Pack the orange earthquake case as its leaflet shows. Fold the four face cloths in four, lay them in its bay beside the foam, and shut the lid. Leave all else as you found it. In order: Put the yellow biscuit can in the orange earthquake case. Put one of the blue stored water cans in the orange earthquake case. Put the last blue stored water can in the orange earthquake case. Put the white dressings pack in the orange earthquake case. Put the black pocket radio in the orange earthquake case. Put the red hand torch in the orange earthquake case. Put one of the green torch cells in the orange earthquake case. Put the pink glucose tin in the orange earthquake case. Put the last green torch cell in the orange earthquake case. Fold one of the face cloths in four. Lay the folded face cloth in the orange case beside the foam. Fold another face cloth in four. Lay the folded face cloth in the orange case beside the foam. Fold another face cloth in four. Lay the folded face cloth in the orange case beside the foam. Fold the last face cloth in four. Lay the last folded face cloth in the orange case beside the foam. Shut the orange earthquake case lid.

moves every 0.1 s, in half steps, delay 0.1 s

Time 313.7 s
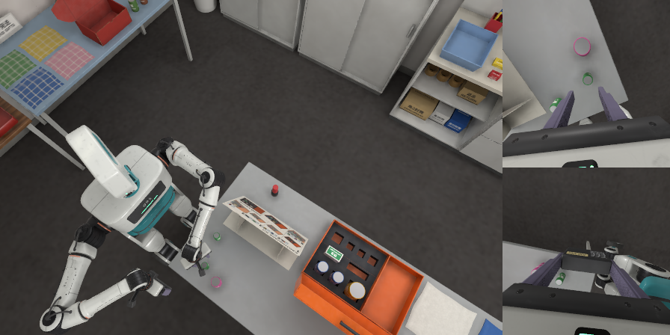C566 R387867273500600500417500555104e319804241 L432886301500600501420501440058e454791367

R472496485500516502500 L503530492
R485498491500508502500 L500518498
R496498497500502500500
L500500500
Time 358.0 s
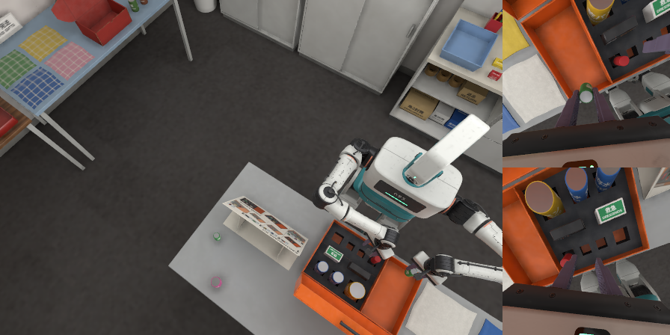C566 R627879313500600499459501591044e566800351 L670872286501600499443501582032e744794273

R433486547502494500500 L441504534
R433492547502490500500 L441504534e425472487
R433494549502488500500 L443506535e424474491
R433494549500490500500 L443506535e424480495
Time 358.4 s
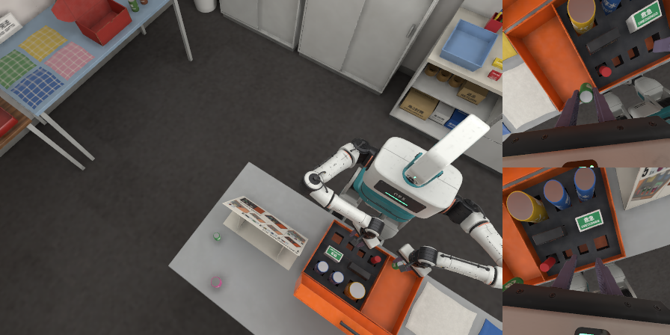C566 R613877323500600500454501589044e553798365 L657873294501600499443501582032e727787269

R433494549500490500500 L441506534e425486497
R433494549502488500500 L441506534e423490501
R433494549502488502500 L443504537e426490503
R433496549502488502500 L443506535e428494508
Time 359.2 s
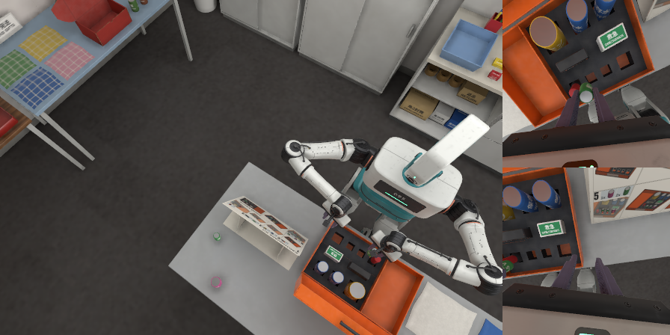C566 R583874345501600500439501579044e538802402 L633878309501600499443501582032e693783271

R433494547500488500500 L484558511e462528499
R440494544500490500500 L493560505e474528496
R446496539502492502500 L498552502e483524495
R456496531502494502500 L500542500e486520498
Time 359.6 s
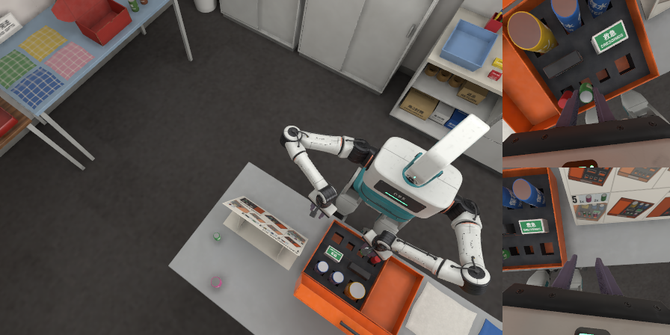C566 R570873356501600499433501574044e537806423 L629890311500600500443501582032e684789271

R466498522502494500500 L500532498e490516498
R482498513 L500516500e496508497
L500504500e500500498
Le500498500
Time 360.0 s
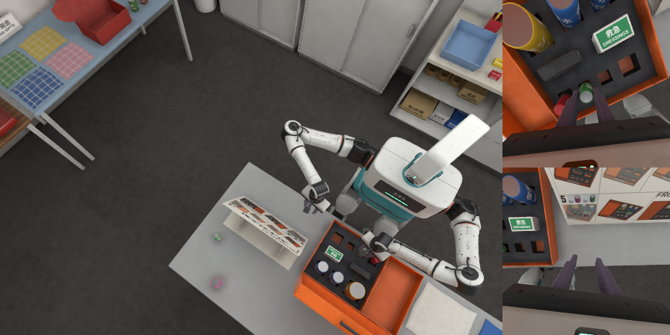C566 R564872360501600500430501571044e539808431 L629896311500600500443500582032e682792271

hold
hold
L502504500
L502508500
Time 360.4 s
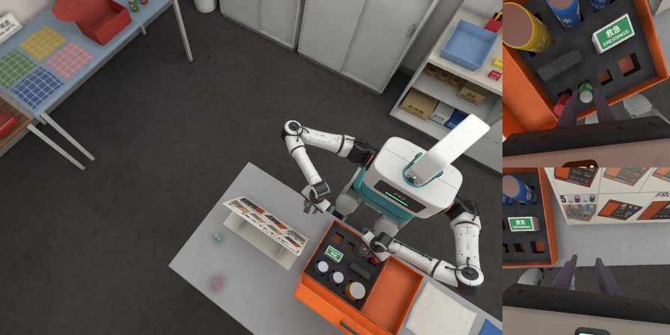C566 R564872360500600500430500572044e539808431 L629896311500600500443500582032e681792271

L502514500
L500518500
L500516500
L500510500
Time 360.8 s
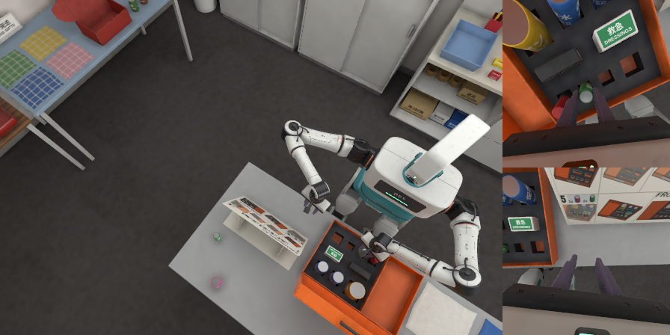C566 R564872360500600500430500572044e539808431 L630899311500600500443500582032e681794271

hold
hold
hold
L500506500
L500514500
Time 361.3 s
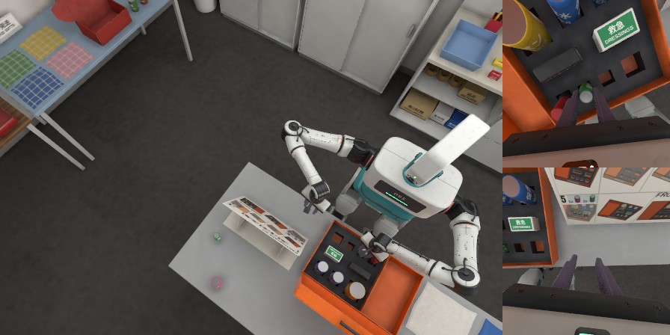C566 R564872360500600500430500572044e539808431 L630900311500600500443500582032e680795271

L500522500
L500524500
L500520500
L500516500
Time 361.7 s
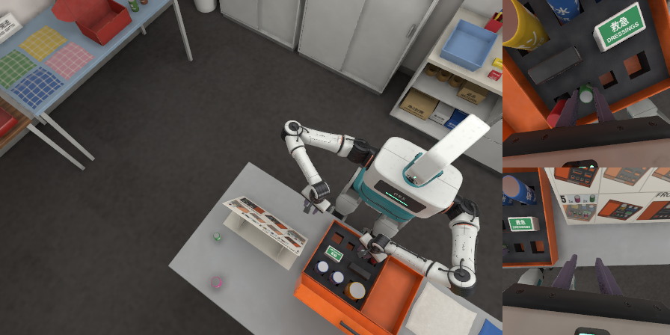C566 R564872360500600500430500572044e539808431 L630905311500600500443500582032e679798270

hold
hold
L500502500500500500514
L500502500500500500509
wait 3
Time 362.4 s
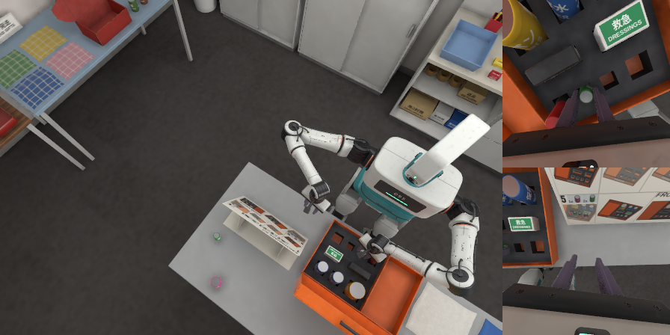C566 R564872360500600500430500572044e539808431 L630907311500600500443500582032e678799270

hold
hold
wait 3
L500478500e506480503
L500454500
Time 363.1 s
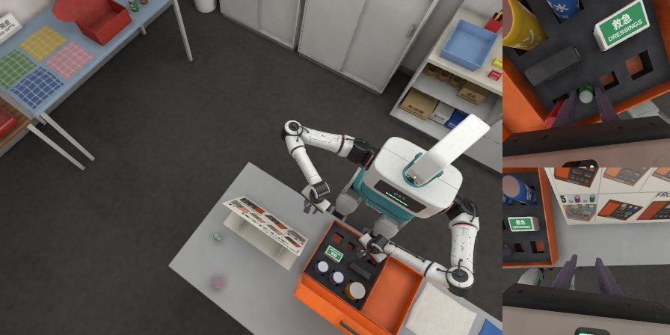C566 R564872360500600500430500572044e539808431 L630907311500600500443500582041e678799270

R500500500 L500434500
L502420500
L509416497
L517418495502496500500e546454504
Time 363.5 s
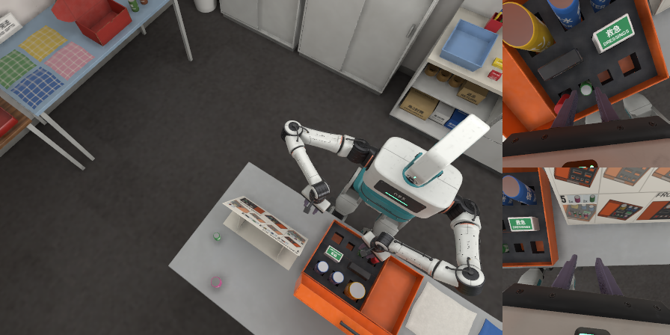C566 R564872360500600500430500572044e539808431 L630893311500600499443500582041e683791271

L532424489502492500500
L547432486500488498500
L551440487500486498500
L545448485500488498500
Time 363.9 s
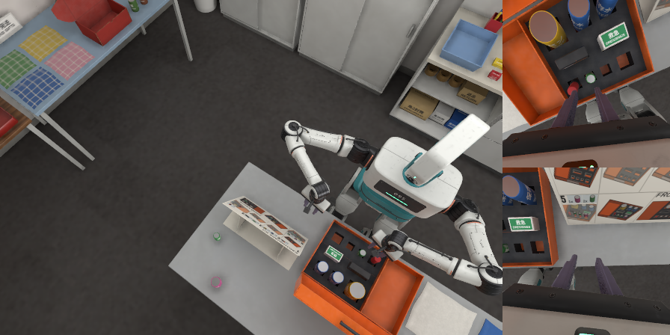C566 R564872360501600500430500572044e539808431 L636876309499600500439500579041e696782271

L537458488500490498500
L526468492
L515484496500496500500
L504496499
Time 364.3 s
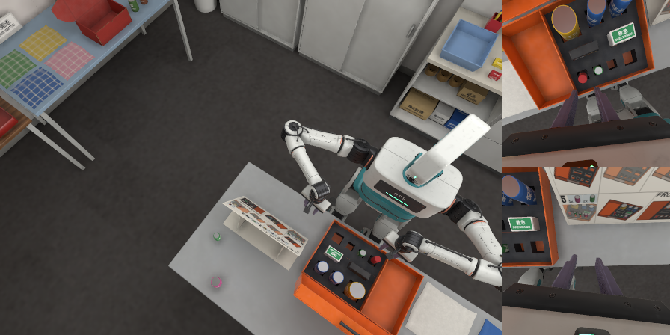C566 R564872360501600500430500572044e539808431 L645867306500600500433500574041e708779271

hold
hold
L500500500
hold
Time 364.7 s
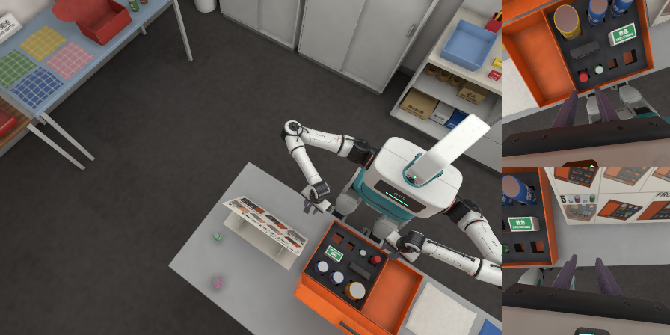C566 R564872360500600500430500572044e539808431 L645866306500600500432499574041e709779271

B500500498
B498500494
B496500487
B494500480
R500500502 B492500473
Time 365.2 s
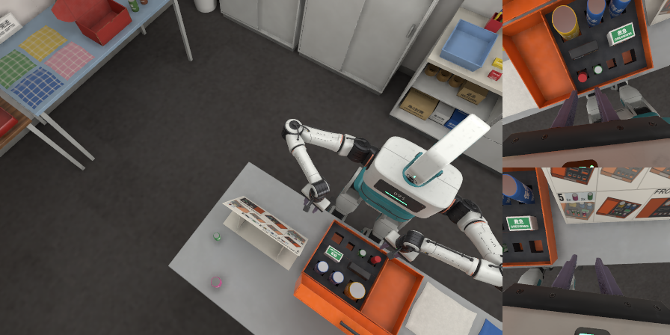C566 R564872362500600500432500573044e540808434 L644866307500600500434499575041e707779271

B490500467
B488501461
B486501455
L500500500 B485501449
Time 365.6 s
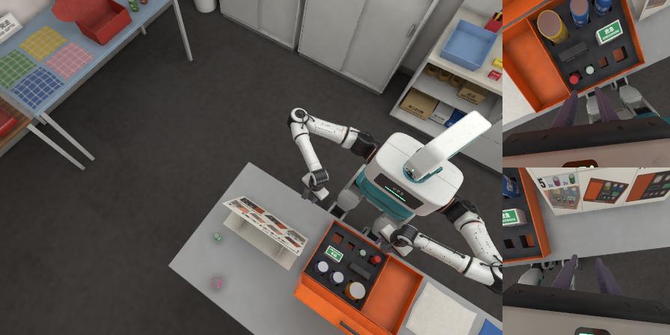C566 R565872376500600500439500579044e548808450 L639866313500600500442500581041e699779271

R500500502 L498500502 B483501444
L498500502500502500500 B482501439
B480501434
B479501430
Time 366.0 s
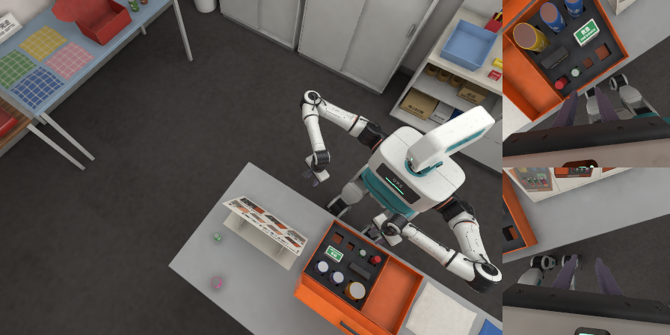C566 R570872400501600500453500588044e566808475 L632866325500600500457500590041e684779273

B478501427
B477502424
B476502421
B476502419
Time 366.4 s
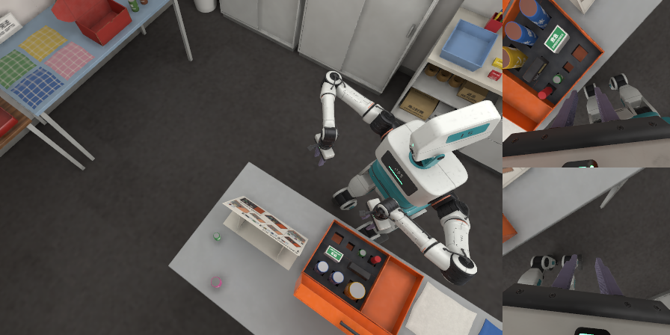C566 R582872429501600500474500597044e595808503 L627866342500600500478500598041e665779280

B476502417
B475502416
B475502416
B475502417
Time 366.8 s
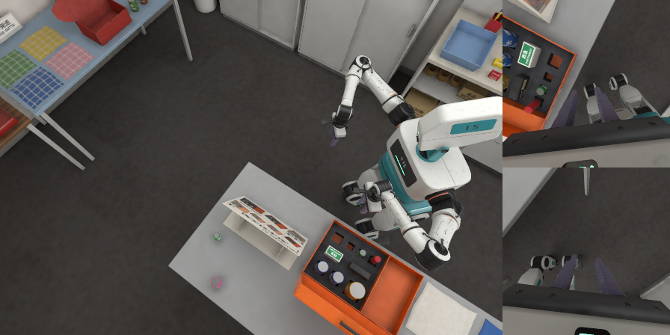C566 R603872457500600500499500600044e635808525 L625866362500600500503500600041e646779292

B475502418
B476501419
B476501421
B477502423
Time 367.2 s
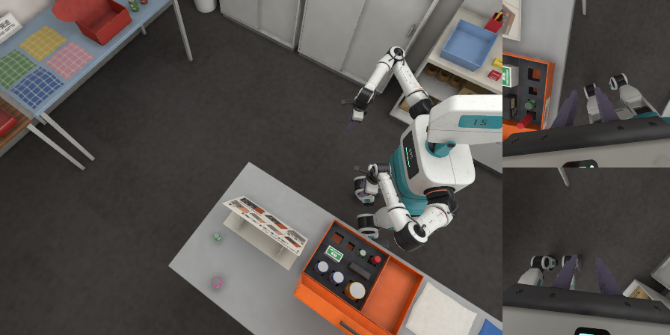C566 R631872479500600500524500597044e679808537 L628866381500600500528500596041e631779309

B478502426
B479502429
R500500500 B480501434
B482501438
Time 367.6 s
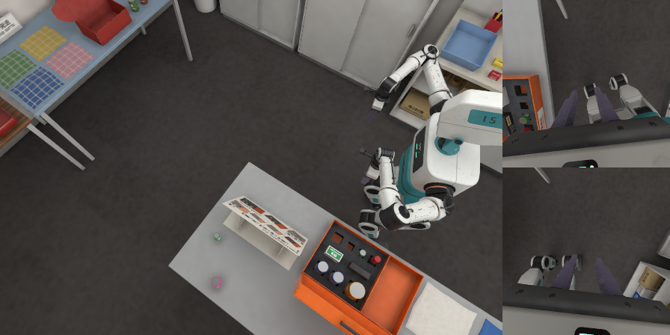C566 R661872492500600500546500589044e720808538 L635866398500600500549500587041e622779326

B483501443
B484501448
B486500454
B488500460
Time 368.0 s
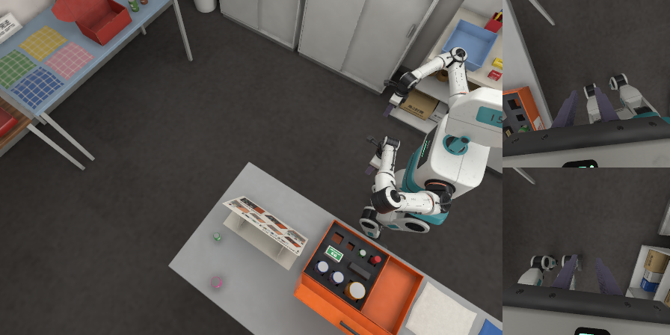C566 R685872498500600500561500579044e752808532 L643866410500600500564500577041e617779341

R498500500 L498500500 B490500466
B492500472
R498500500 B494500479
B496500486
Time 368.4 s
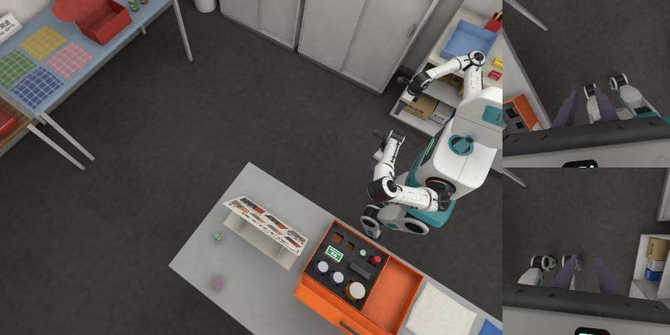C566 R700872499500600500569500572044e770808526 L649866416500600500572500570041e616779351

R498500500 L500500498500498500500 B497500492
B500500497
B505500500
B510500501
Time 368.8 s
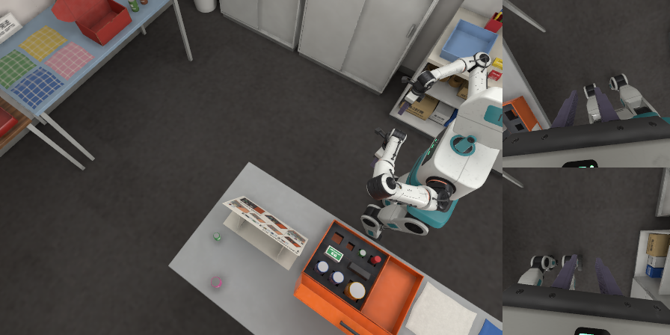C566 R704872499500600500571500570044e774808524 L651866417500600500573500568041e616779353

B516500500
B521500500
B526500500
B531500500
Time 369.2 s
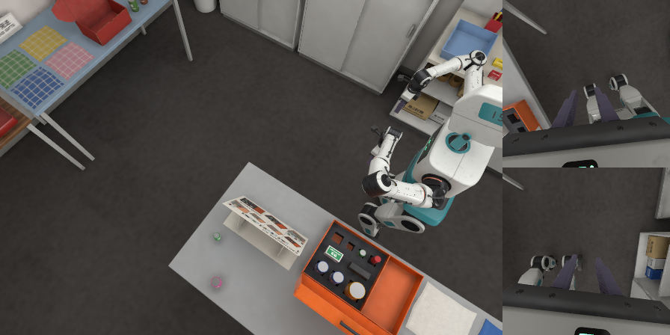C566 R699872503500600500571500570044e769808528 L646866421500600500573500568041e611779357

B535500500
B540500500
B544500500
B548500500
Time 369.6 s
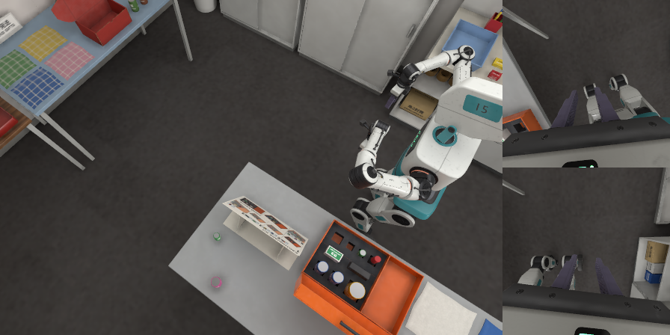C566 R686872512500600500571500570044e757808537 L633866430500600500573500568041e598779366

B552500500
B556500500
B560500500
B563500501
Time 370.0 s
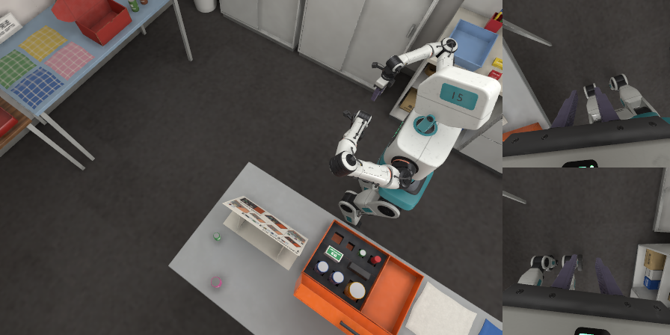C566 R668872525500600500571500570044e738808551 L615866443500600500573500568041e580779379

B565500501
B567500500
B569500500
B571500500
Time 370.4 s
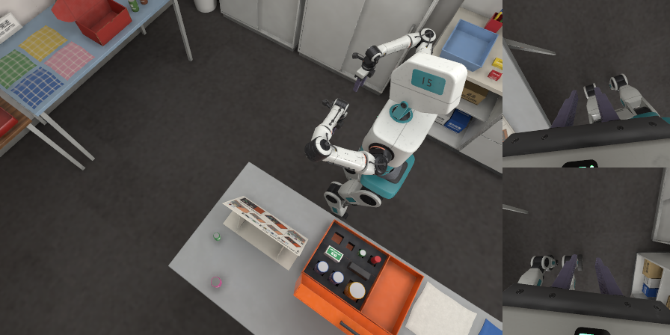C566 R644872542500600500571500571044e715808568 L592866460500600500573500568041e557779396

B572500500
B573500500
B573500500
B573500500
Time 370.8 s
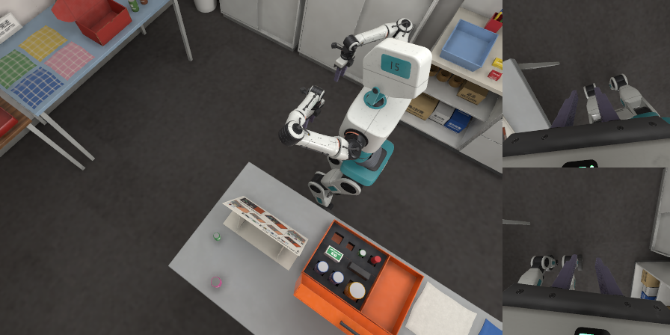C566 R619872560500600500571500571044e689808586 L566866479500600500573500568041e531779414

B573500501
B573500501
B572500500
B570500500
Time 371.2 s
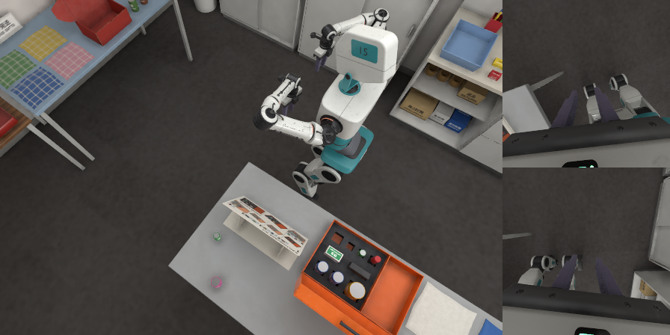C566 R592872579500600500571500571044e663808605 L540866497500600500573500568041e505779433

L500500500 B568500500
B566500500
B564500500
B561500500
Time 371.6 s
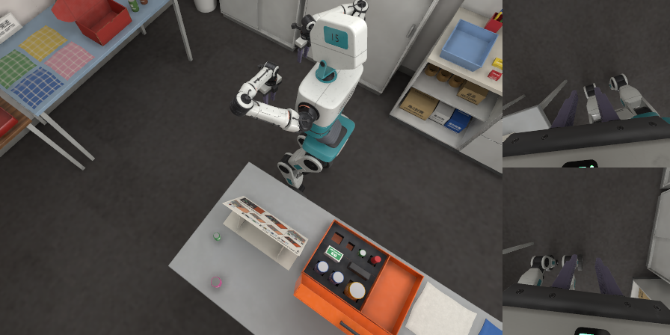C566 R568872597500600500571500571044e638808623 L515866515500600500573500568041e481779451

B557500500
B554501500
B550501501
B546500501
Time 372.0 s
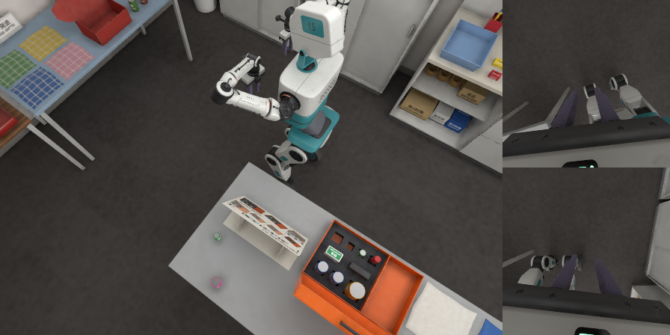C566 R547872612500600499571500571044e617808638 L494866530500600500573500568041e460779466

B542499500
B538500500
B533500500
B528500500
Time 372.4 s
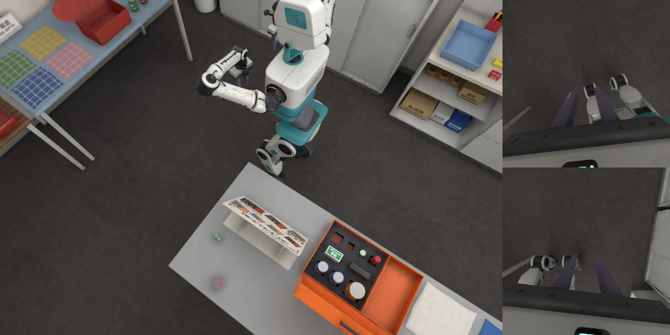C566 R532872623500600499571500571044e602808649 L479866541500600500573500568041e444779477

B523500500
B518500500
B513500500
B507500500
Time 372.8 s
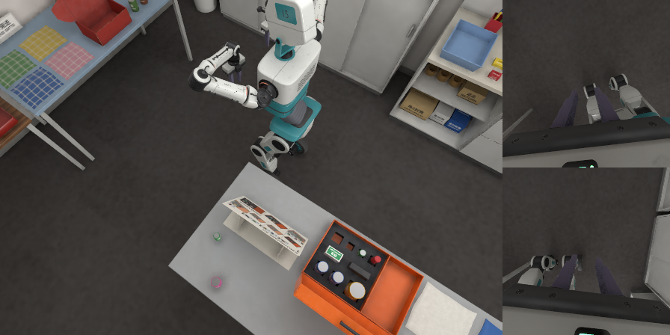C566 R523872629500600499571500571044e593808655 L470866547500600500573500568041e436779483

B503500501
B503500504
B507500510
B512500518
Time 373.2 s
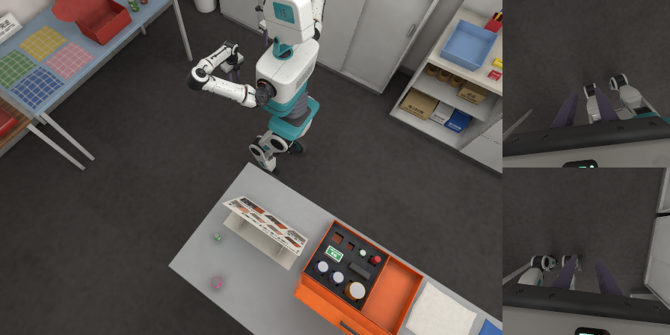C566 R521872630500600500570500571044e591808657 L469866548500600500573500569041e434779484

B518500525
B523501531
B527501537
R498500500 B530501543
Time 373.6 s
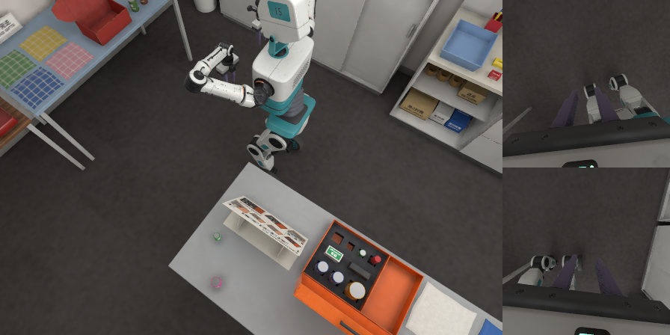C566 R507872632500600500565500576044e576808664 L461866547500600500567500574041e432779480

R498500500 B534502549
B538502554
B541502559
L498500498 B544503564
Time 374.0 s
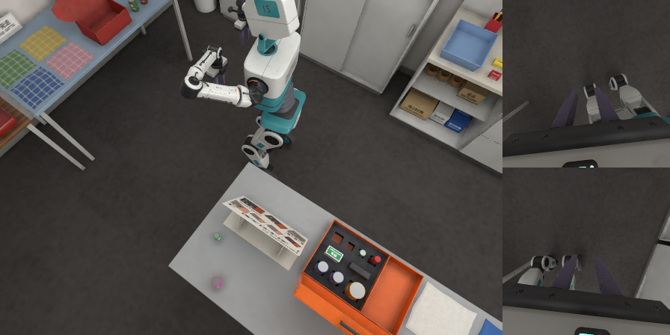C566 R479872633500600500553500585044e542808674 L446866541500600500556500583041e427779471

L500500498 B547503568
R498500498 B550503572
B552503575
B554504578
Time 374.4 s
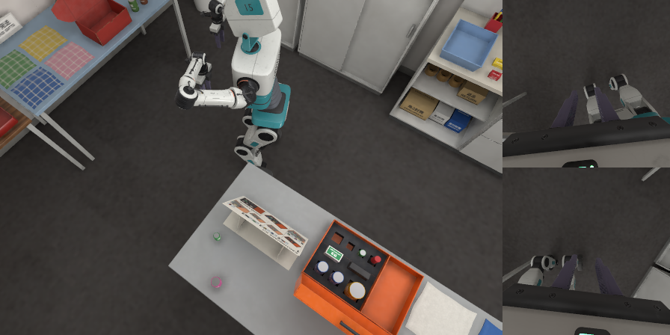C566 R441872627500600500535500594044e494808680 L427866530500600500538500593041e423779457

B556504580
B557505582
B558505583
L500500498 B558504583
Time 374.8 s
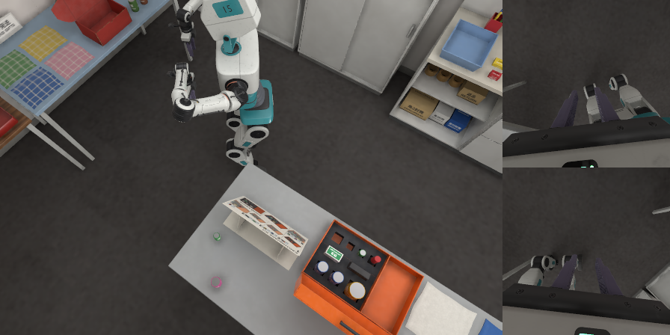C566 R398872610501600500511500599044e436808674 L408866513500600500514500599041e422779441

B558504583
B558505583
B557505582
B555504580
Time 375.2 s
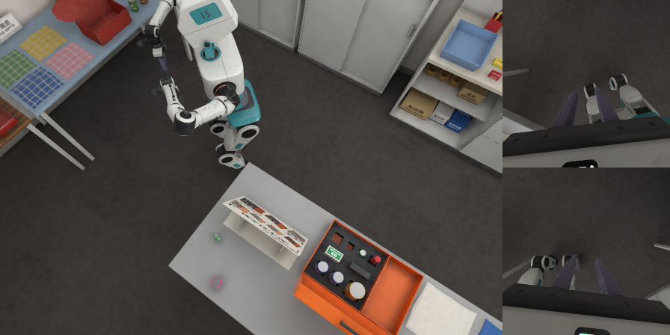C566 R359872581501600500485500599044e379808653 L393866490500600500488500599041e425779424

B554504578
B552503575
B550503572
B548503569
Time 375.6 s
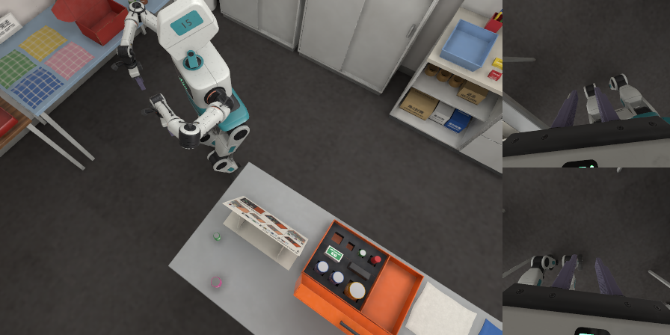C566 R330872546501600500462500593044e333808621 L385866466500600500465499594041e432779409

B545503564
L500500500 B541502559
B538502555
B534502550
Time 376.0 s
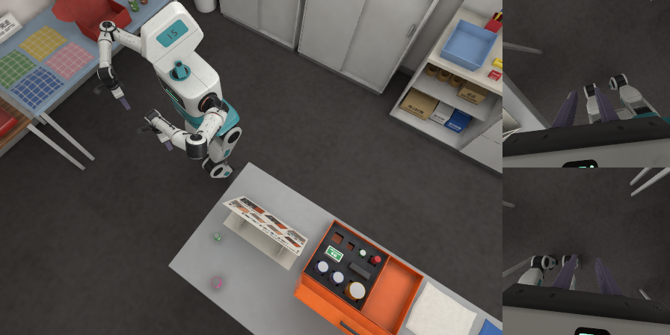C566 R313872512501600500444500583044e301808586 L383866445500600500447499585041e440779398

B530501544
B526500537
B522500531
R500500502 B518501525
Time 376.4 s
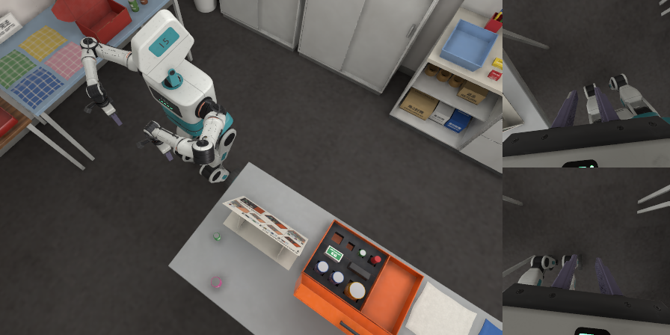C566 R305872487501600501434500575044e283808559 L384866430500600500436499577041e446779392

L500500500 B513501518
R500500502 B508500511
B503500505
B504500501
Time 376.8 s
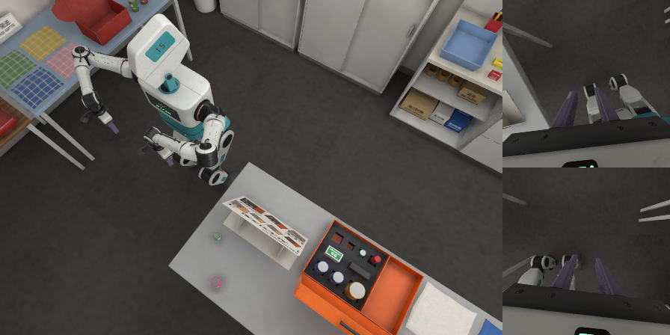C566 R303872476500600500429500571044e277808547 L385866424500600500432499573041e449779389

B511500500
B521500500
R498502498500500500500 L496502497 B530500500
B538500500
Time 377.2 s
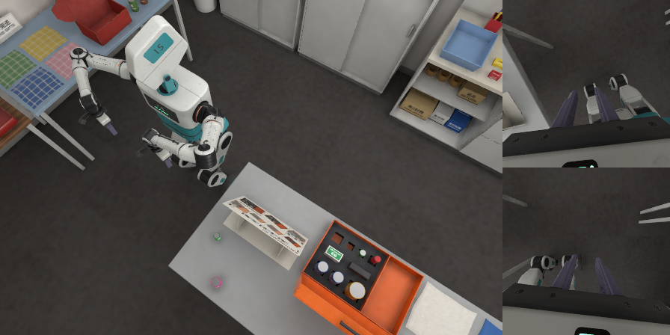C566 R300872473500600500429500571044e274808543 L383866420500600500431500573041e447779386

B545500500
B552500500
B558500500
B562500499
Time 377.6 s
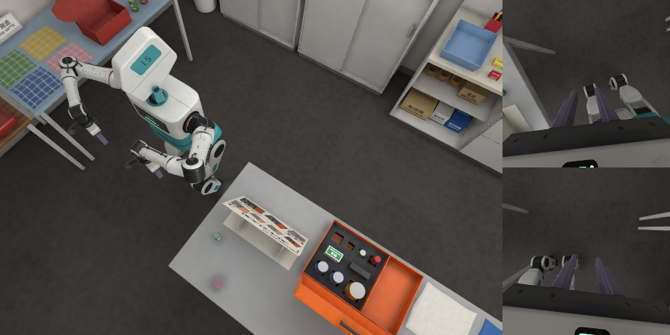C566 R289872457500600500429500571044e263808528 L371866405500600500431500573041e435779370

B565499499
B567500500
B568500500
B569500500
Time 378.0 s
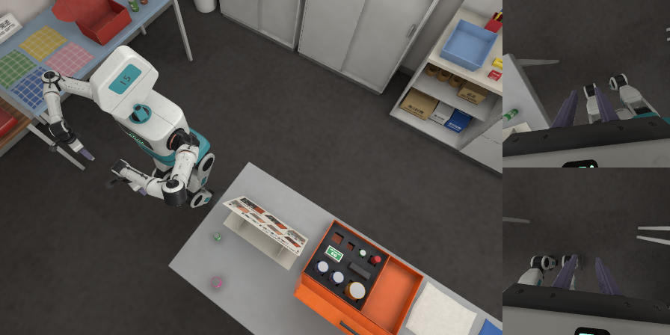C566 R272872434500600500429500571044e246808505 L354866382500600500432500573041e419779347

B568500500
B565500500
B561500499
B557500499
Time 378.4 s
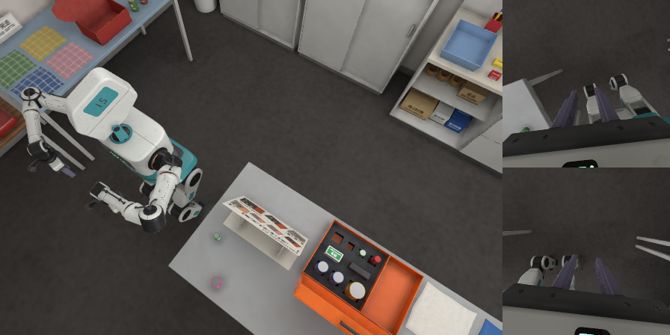C566 R255873410500600500429500571044e229808481 L337866357500600500432500573041e401779323

B552500500
B545500500
B537500500
B529500500
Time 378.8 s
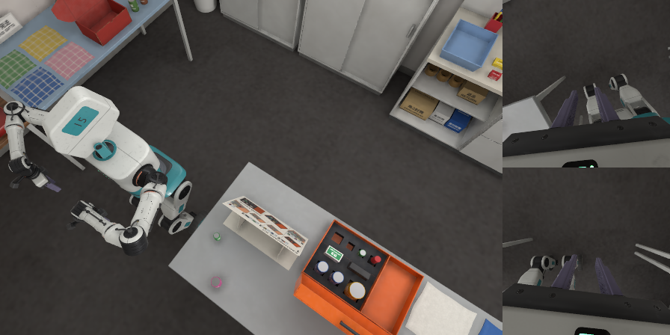C566 R241873391500600500429500571044e215808462 L323866338500600500432500573041e387779304

B521500500
B513500500
hold
B501500504
